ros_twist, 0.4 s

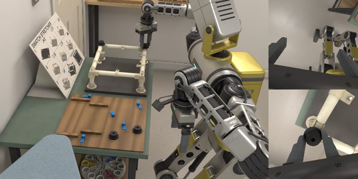R 215 -588 127, 0 -1 -100, 87 49 -1, 36. L 239 296 223, 0 0 -100, 0 -100 0, 110. Base. Camera 508 1121 920, -12 -84 -53, -99 11 5

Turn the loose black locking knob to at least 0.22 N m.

right_twist: {linear: {x: -0.001, y: 0.000, z: -0.002}, angular: {x: 0.02, y: 0.00, z: 0.05}}
right_gripper: {position: 0.000}
left_twist: {linear: {x: 0.000, y: 0.000, z: 0.000}, angular: {x: 0.00, y: 0.00, z: 0.00}}
left_gripper: {position: 0.110}
cmd_vel: {linear: {x: 0.000, y: 0.000}, angular: {z: 0.000}}
